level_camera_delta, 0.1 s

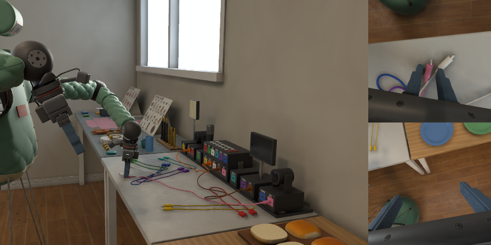R -250 196 836, 39 91 15, 36 0 -93, 110. L -259 526 1628, -12 99 0, -4 0 100, 26. Base. Camera 549, 0 17 99, 100 -2 0

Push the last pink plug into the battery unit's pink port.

R501500500500500500500 L500505499500500500474 B500500500
